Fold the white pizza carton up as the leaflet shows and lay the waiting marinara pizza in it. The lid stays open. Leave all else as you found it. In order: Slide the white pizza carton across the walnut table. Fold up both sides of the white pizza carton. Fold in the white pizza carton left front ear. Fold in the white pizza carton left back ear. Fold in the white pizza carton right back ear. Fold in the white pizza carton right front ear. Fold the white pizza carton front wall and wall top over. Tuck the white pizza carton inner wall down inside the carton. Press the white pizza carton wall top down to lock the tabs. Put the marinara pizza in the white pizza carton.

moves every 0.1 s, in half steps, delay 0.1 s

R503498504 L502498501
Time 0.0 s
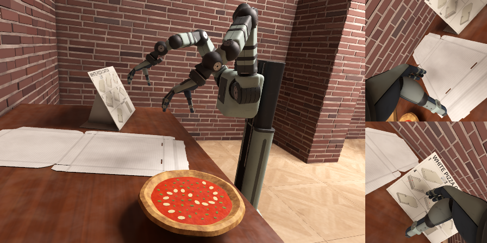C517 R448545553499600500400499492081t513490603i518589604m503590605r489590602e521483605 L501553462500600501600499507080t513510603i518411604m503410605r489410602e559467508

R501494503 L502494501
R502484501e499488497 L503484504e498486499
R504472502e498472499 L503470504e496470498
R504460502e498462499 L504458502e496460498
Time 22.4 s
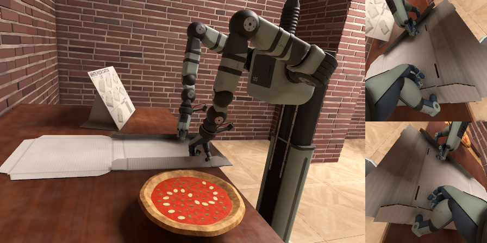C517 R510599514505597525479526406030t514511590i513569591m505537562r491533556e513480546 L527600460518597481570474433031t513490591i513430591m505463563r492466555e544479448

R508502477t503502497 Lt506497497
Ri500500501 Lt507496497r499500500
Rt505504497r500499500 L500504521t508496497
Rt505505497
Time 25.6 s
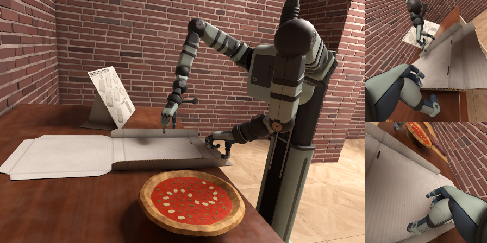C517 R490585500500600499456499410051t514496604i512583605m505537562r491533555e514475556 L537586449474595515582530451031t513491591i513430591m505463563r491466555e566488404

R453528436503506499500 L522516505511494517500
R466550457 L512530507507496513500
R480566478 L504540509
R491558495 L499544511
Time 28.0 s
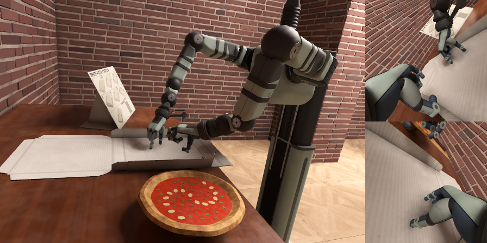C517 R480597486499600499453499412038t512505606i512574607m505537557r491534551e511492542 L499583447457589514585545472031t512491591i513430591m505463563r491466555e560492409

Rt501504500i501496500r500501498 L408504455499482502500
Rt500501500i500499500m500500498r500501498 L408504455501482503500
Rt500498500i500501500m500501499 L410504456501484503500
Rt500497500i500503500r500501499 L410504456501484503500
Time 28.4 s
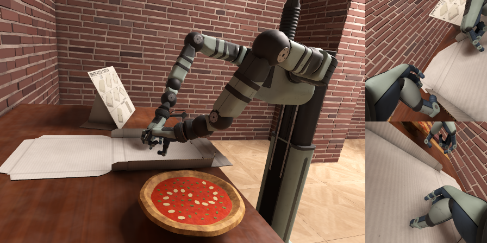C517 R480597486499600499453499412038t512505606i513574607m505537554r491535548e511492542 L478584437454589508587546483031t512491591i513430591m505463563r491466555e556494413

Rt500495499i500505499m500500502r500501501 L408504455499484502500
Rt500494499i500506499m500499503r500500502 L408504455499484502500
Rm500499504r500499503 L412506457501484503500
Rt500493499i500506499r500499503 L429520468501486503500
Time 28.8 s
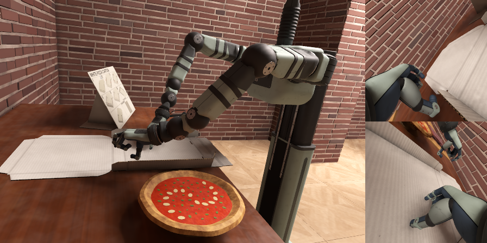C517 R480597486499600499453499412038t512505606i513574607m505537556r491535549e511492542 L458585426453588503588547494031t512491591i513430591m505463563r491466555e551503418

Ri500506499m500500503 L450538480499490502500
Ri500503499r500500502 L476552494
Rt500494499i500503500m500500502r500500502 L490554510
L483524536
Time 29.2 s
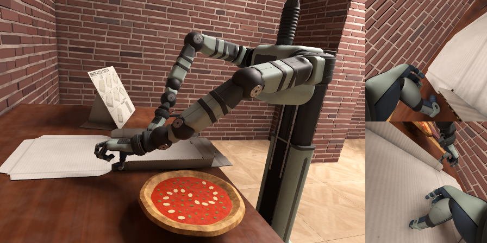C517 R480598486500600500453500412042t512503606i512579606m505536559r491534552e511491541 L449594422452588501588548499031t512491591i513430591m505463563r491466555e548519426

Rm500500501 L472488555
Rr500500501 L481476556
Rt500497500i500499500 L502482551
Rt500498500i500498500m500500499r500500499 L520486543t501500500
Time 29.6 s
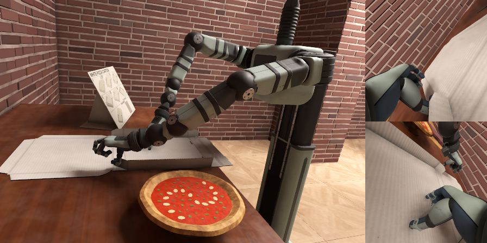C517 R479598486500600500453500412044t512502605i512581606m505536560r491534554e511491541 L444593432452588500588548499031t512491591i513430591m505463563r491466555e546522432

Ri500497500m500500498r500500498 L535492532e501460482
Ri500498500 L544498519e507466474
Rt500496499 L547502510
Ri500499500 L542506498
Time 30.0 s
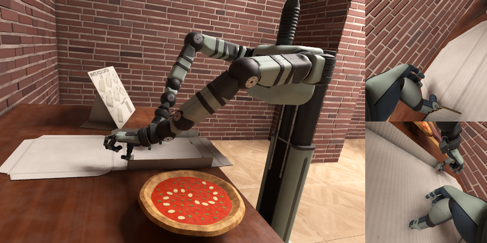C517 R479598486500600500453500412043t512503606i512581606m505536559r491534552e511491541 L452592438451587500587549499031t513491591i513430591m505463563r491466555e546513429

Rt500495499m500500501 L535508490
Ri501500500r500500501 L523506492
L504500497
Rt500494499m500500501 L468486508
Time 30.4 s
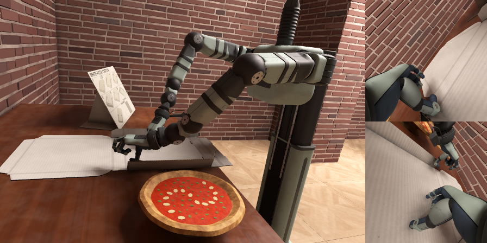C517 R480598486500600500453500412044t512503605i512582605m505536559r491534553e511492541 L458593436452588500587548499031t513491591i513430591m505463563r491466555e547509425

R507514513r500500501 L441468513
R502480513m500500501 L450434509
R498446512m500500501e504458522 L474410502
R500448504t501497500i500501500m500500502r500499502e504466518 L494432499
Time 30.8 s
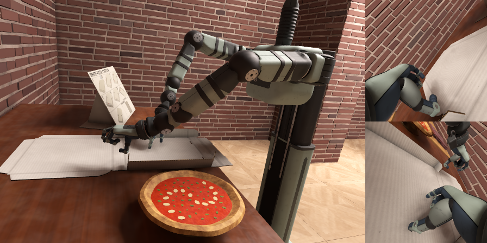C517 R479595487501600501453501412049t512498604i513582605m505536560r491534554e512490542 L448583438452588500588548499031t513491591i513430591m505463563r491466555e545507428

R505478503i500501500 L504474500
hold
hold
hold
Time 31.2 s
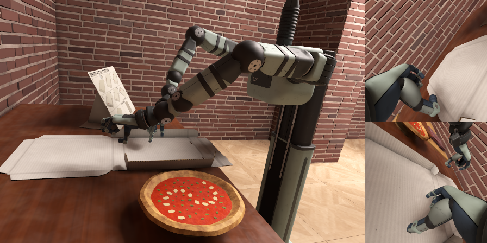C517 R479590488500600500453500412051t513496604i513583605m505536562r491533555e512485544 L448577437452588500588548499031t513491591i513430591m505463563r491466555e546501427

hold
R502498501
L504498502
hold
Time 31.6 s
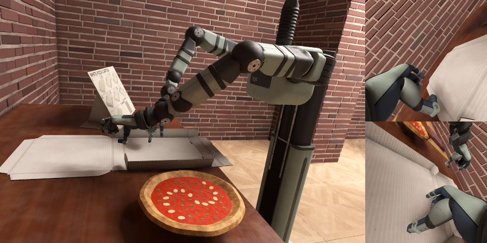C517 R479590488500600500453500412051t513496605i513583605m505536562r491533555e512485544 L448577437452588500588548499031t513491591i513430591m505463563r491466555e546501427

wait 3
Lt500500501i500499501
Lt501503506i500495507m499499509r500501504
Lt502509511i502488512m499492526r500500521
Lt499516511i504485511m498468539r498478542
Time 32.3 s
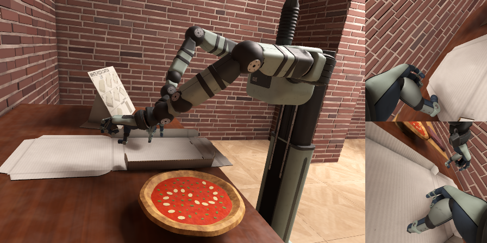C517 R479590488500600500453500412051t513496605i513583605m505536562r491533555e512485544 L448577437452588500588548499035t514493595i513426597m505463568r491467558e546501427

Lt500516506m499450531r498448541
Lt499509502i503496501m499456515r499449524
Lt499503500i502498500m500476502r500465504
Lt499502499m500491499r500485498
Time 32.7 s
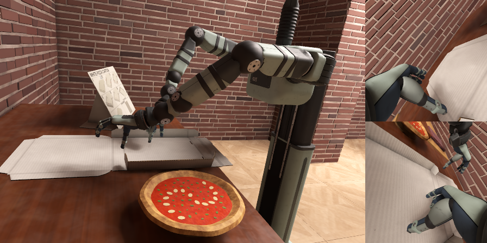C517 R479590488500600500453500412051t513496605i513583605m505536562r491533555e512485544 L448577437452588500588548499080t514509604i517413605m503415606r490420604e546501427

hold
R485486506495506504500t500503498i500496497 L520500513498504495500t500497501i500504501m500504500r500503499
R458464514485514510500t500507494i500493493 L550506534495514484500t500494501i500506501m500506500r500504500
R436460522478518515500t500510489i500491489 L572510548494522477500r500505500
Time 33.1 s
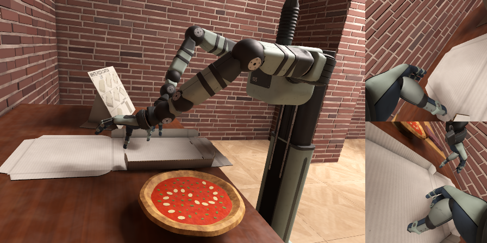C517 R476588488498600497450497414047t513498604i513579604m505536562r491533555e512484545 L451578439455589501589545496080t513509604i518414605m503413605r490413602e546500427

R419478529480522516500t500510488i500494491 L578512554494526474500t500491502i500503501m500500501r500502500e508458498
R409494530482524516500t500504494i500496494 L577512551492526473500t500499500i500499500m500501500e507464499
R407502529484524516500t500502497i500499498 L574514549494524474500t500501500
R407504529483524518500t500504500i500495499m500500499r500501499 L575514550494524474500i500500499
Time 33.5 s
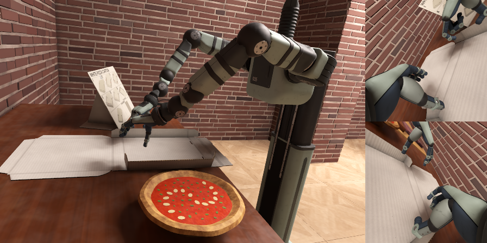C517 R457584494484598484438478425033t513508593i513571593m505536562r491533555e510488553 L468581451473596503594526476073t513502605i518417606m503416605r490416602e548489426

R409502530483524518500t500501498i500499498m500500501r500501500 L577512551494526474500
R410500528482522516500t500502500i500498500m501500500 L574518549494524474500
R410500528482522516500t500505499i501495499m500500498r500500498 L567532548493522476500
R420512525485520515500t499499499i499501499m500501500r500499500 L545550538494518481500
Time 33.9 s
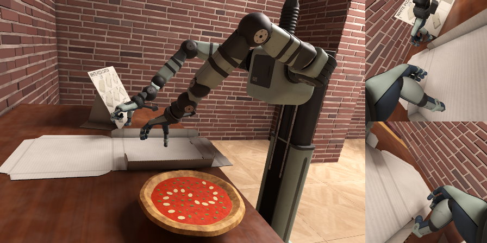C517 R435584500469592476429461441029t513510592i513568592m505536562r491534555e508500556 L485585462493600501591507458074t513504605i518417605m503417605r490416602e548482430

R441530516489516512500i499502499m500500501 L515570522497510489500
R466544504493510508500 L498568508
R490554497r500500501 L497550501
R504536475 L501528498
